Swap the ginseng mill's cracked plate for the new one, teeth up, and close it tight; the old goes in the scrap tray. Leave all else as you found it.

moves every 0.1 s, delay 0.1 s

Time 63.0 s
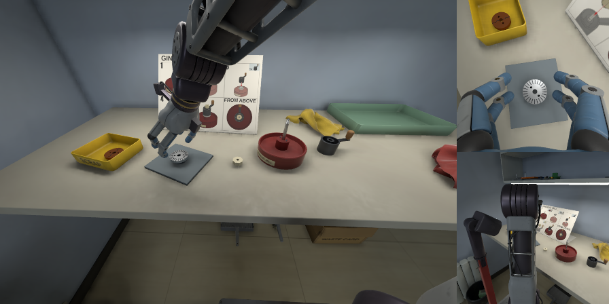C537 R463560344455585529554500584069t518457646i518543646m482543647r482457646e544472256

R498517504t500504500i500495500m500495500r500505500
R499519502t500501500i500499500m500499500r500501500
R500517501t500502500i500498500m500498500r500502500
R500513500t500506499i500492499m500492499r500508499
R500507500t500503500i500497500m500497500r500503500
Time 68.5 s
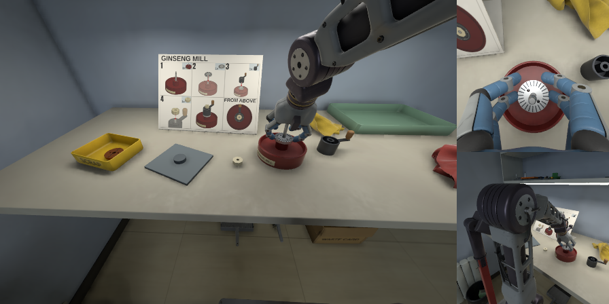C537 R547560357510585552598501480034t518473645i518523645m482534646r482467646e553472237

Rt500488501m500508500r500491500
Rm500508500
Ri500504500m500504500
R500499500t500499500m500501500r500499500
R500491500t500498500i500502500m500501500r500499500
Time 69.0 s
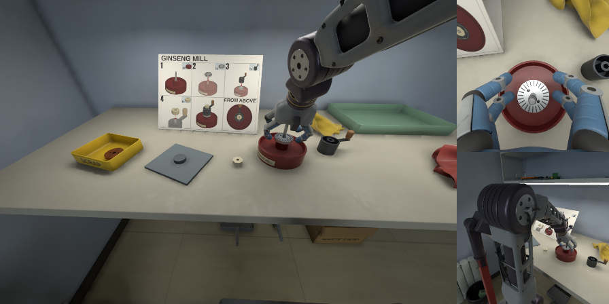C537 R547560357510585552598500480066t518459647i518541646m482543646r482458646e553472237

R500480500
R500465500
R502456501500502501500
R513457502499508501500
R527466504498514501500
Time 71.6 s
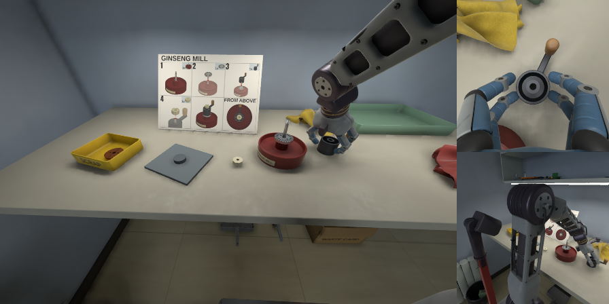C537 R588571359543585532561500420055t518464646i518535646m482536646r482465646e553472257

Ri500495500r500505500
Rt500505500i500495500m500495500r500505500
Rt500505500i500500501m500495500r500505500
R500500500t500501500i500498500m500499500r500501500
Rt500509498i500485496m500486497r500513497
Rt500517495i500472491m500474492r500525492
Rt500523492i500466487m500466487r500533487
R500498500500499500500
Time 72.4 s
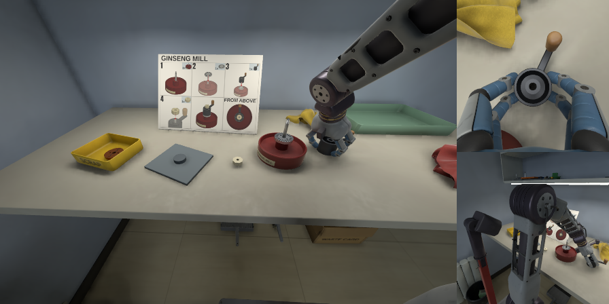C537 R588573359543585532560500420043t518470646i518530647m482530647r482471646e553472258

R500491500m500469488
R500481500500499500500
R500467500500497500500
R499454500500495501500
R498446500500494501500
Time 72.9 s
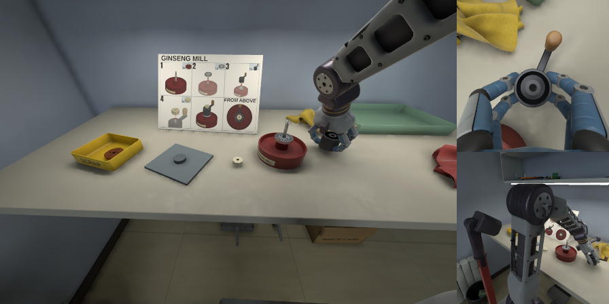C537 R588569359542585532561500421040t519472646i518528646m482528646r482472646e553472255

R496445499500493500500
R487448498499492500500
R476452496499491500500
R463465495499491501500
R454478493500491501500
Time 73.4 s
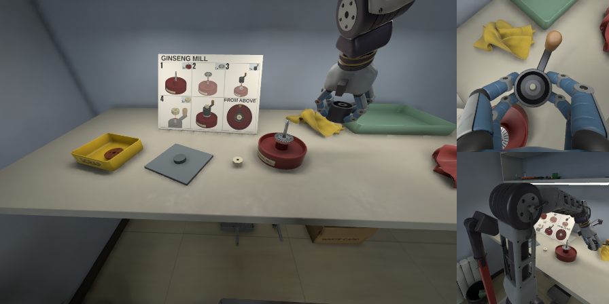C537 R583541358536586536572500430040t519472646i518528646m482528646r482472646e551471243

R448491492500492500500
R447498491500493500500
R448502492500494500500
R452502493500494501500
R463503495500495501500
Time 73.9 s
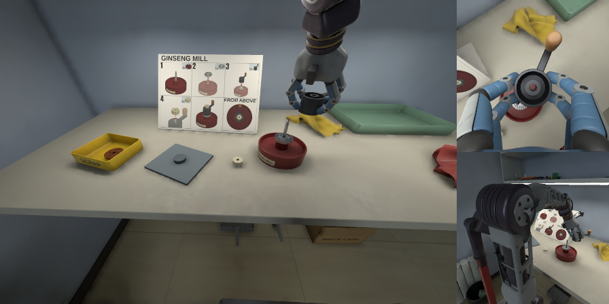C537 R557536355531586541580500440040t519472646i518528646m482528646r482472646e553472236

R477505497500496500500
R489504498
R496501499
hold
hold
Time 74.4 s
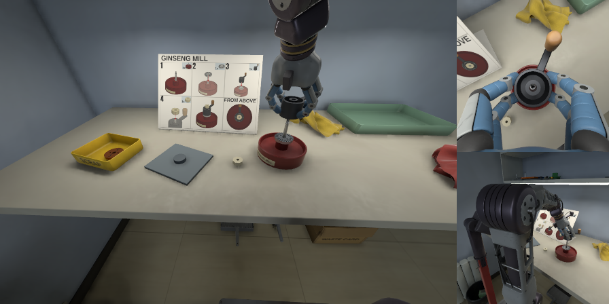C537 R546538353528586542584500445040t519472646i518528646m482528646r482472646e554472236

R500503500
R499507500
R499509500
R500509499
R500509499
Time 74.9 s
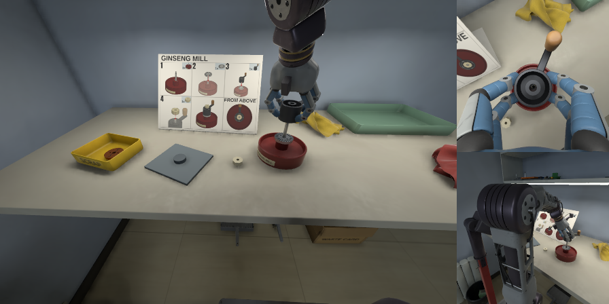C537 R546541353528586542584500445040t519472646i518528646m482528646r482472646e554472237

R500510499
R500514500
R500520499
R500522500
R500520499
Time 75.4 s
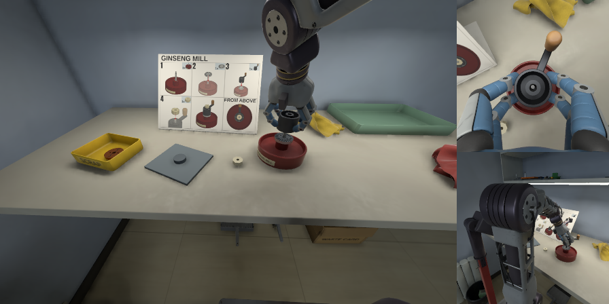C537 R546550353528586542583500445040t519472646i518528646m482528646r482472646e554472238

R500515499
R500511499t499515496i501475492m501477493r501525492
R500506499t500505499i500491498m500492498r500509498
Rt500500499i500500501m500500501r500500501
Rt500500499i500501500m500501500r500499500
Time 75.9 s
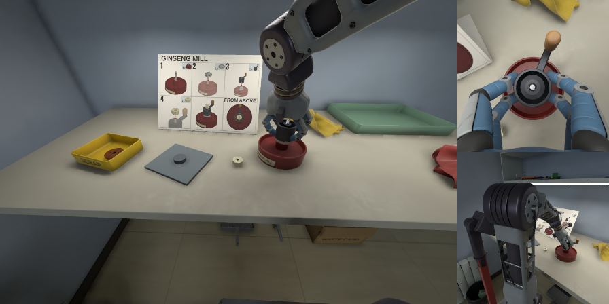C537 R546556353528586542584500445042t519471646i518529647m482528646r482471646e553472240

hold
Rt500501500i500501500m500501500
Rt500499500i500502500m500503500r500498500
Rt500494501i500508500m500508500r500493500
Rt499488501i500512499m500512500r500488500
Rt499487500m500511500r500489500
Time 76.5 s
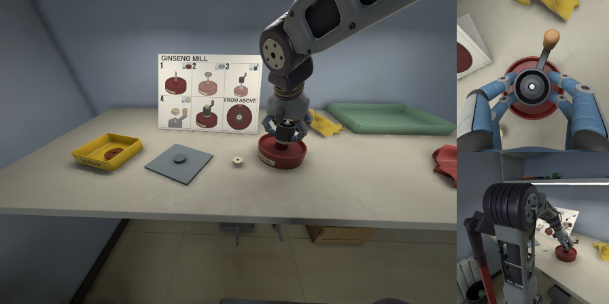C537 R546556353528586542583500445049t519467646i518533647m482532646r482467646e553471240

R500500500500501501500t499493500r500493500
R500493500t500499500m500503500r500498500
R500483500500500500500i500501500
R499470500496490497500
R499460501489476492500
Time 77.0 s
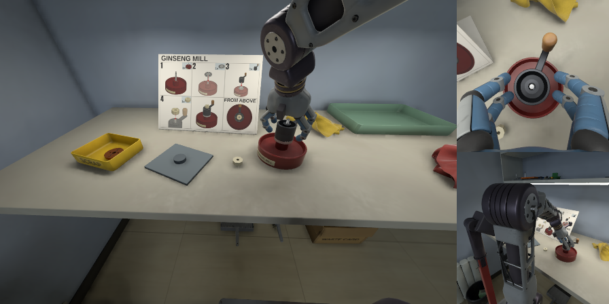C537 R546554353528586542583500444070t518456646i518543646m482543646r482457646e553472239

R493458499483463488500
R483466496480455486500
R470479492479451487500t500504500i500496500m500496500r500504500
R458491488479449488500t500507500i500493500m500493500r500507500
R453501486480447490500t500510500i500490500m500490500r500510500
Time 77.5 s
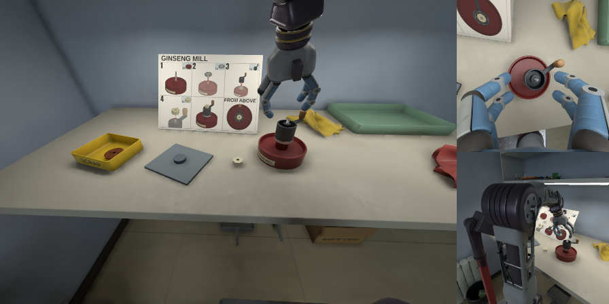C537 R539536351521592533597475508068t518458647i518542646m482542646r482458646e553472240

R453507486481446492500t500502500i500496500m500496500r500504500
R457514487483446494500t500510498i500485498m500485498r500515498
R462521489484446495500t500502500i500498500m500498500r500502500
R470529490485445497500i500498500m500498500r500502500
R476536492486445499500t500499501
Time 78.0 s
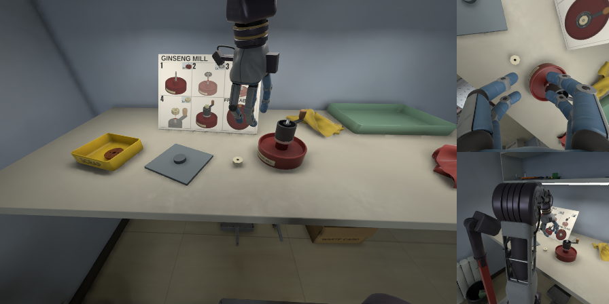C537 R516540344512598518543479588043t518470646i518528645m482528646r482472646e551471248

R483541493487446501500i500501501
R488545495489447502500t500501500
R493541496491455503500
R496531497494467503500
R498519499497480502500
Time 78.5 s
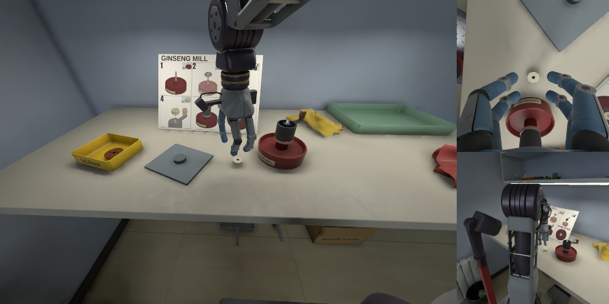C537 R508561340502600503455498589047t518469647i518531647m482531646r482469646e546472256

R500508500499491501500
hold
hold
hold
R499510500500502500500t500502500i500497499m500498500r500502500
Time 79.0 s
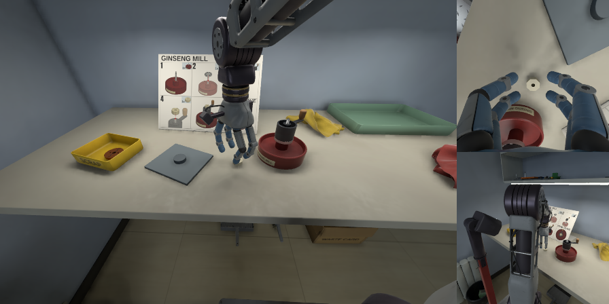C537 R507566340500600500439500579047t518469647i518531647m482531646r482469646e545472259

R499521500500504500500t500505499i500492498m500493499r500507499
R499526500500504500500t500502500i500498500m500498500r500502500
R500522499500502500500t500503500i500496500m500497500r500504500
R500513499t500500501i500501501m500501501r500500501
R500505500t500504501i500497501m500497501r500503501
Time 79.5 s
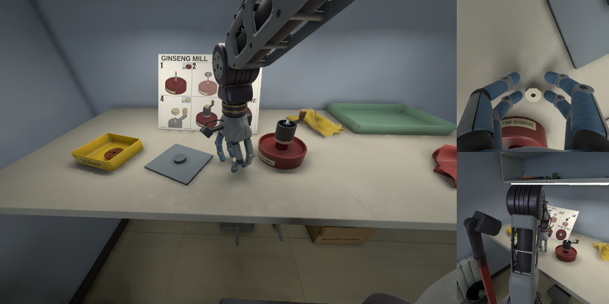C537 R507575340500600500443500582039t518472646i518527646m482527646r482473646e544473262

Rt500506500i500494500m500493500r500506500
Rt500510500i500490500m500490500r500510500
Rt500506500i500495500m500495500r500505500
Rt500505500i500495500m500501500r500499500
Rt500502499i500497499m500496499r500505499
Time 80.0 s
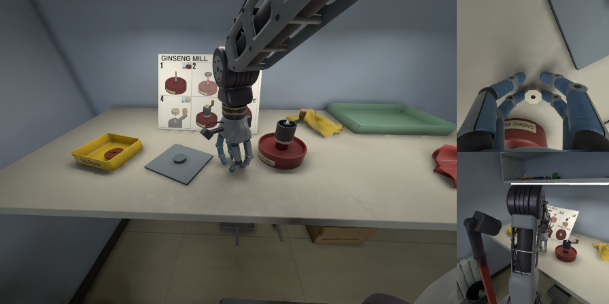C537 R507576340500600500443500582021t518482647i518519647m482522647r482478647e544473262

Rt500505498i500493497m500490497r500510497
R500499500500499500500t500504498i500494497
R500491500500496500500
R501481499500491500500i500498500r500509497
R503467498500479500500
R504457497500466500500
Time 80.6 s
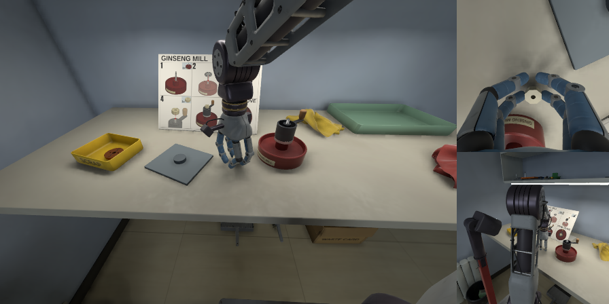C537 R507574340500600500440500580010t518487645i518512644m482521647r482479647e544473261

R506449497500457500500
R509447498499452500500
R517449501499447500500
R525454505500444500500
R534464509500445500500
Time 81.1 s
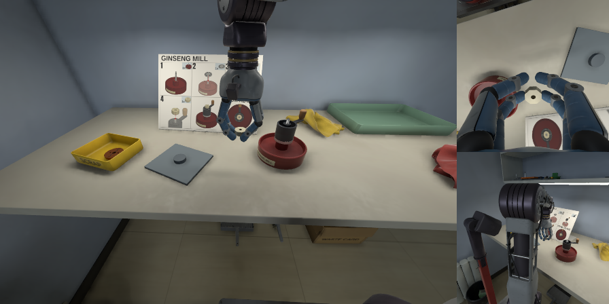C537 R511547338499600500401499515009t518487645i518512644m482521647r482480647e549472252

R539473512500447500500
R545484516499449499500
R550492519500451499500
R552498521500453500500
R551500521500454500500
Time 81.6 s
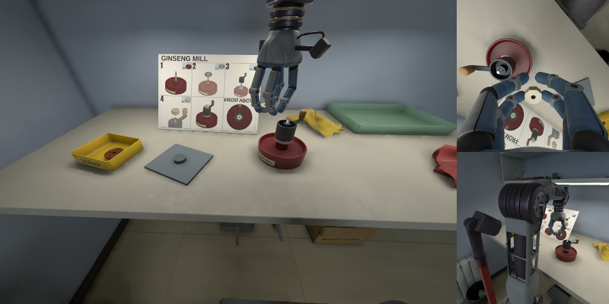C537 R532535345500600500429499430009t518487645i518512644m482521647r482480647e550472252

R541504517500462499500
R527506512500472499500
R514506506501484499500
hold
hold
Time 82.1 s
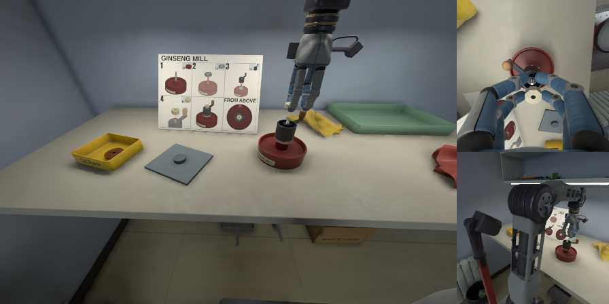C537 R551537353500600500479499402009t518487645i518512644m482521647r482480647e551472258

R499500501500500500500
hold
R500500500
hold
R500502500
